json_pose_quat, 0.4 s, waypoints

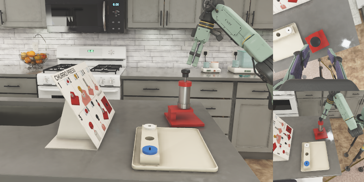R 639 90 285, 26 -4 -96, -16 -99 -1, 58. Base. Camera 643 1209 400, 22 -95 -23, -97 -23 1
{"arm": {"position": [0.639, 0.090, 0.285], "rotation": [0.008, 0.988, -0.082, 0.132], "gripper": 0.058}, "base": [0.000, 0.000, 0.000]}

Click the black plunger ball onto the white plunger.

{"arm": {"position": [0.586, 0.078, 0.300], "rotation": [0.010, 0.985, -0.081, 0.151], "gripper": 0.080}}
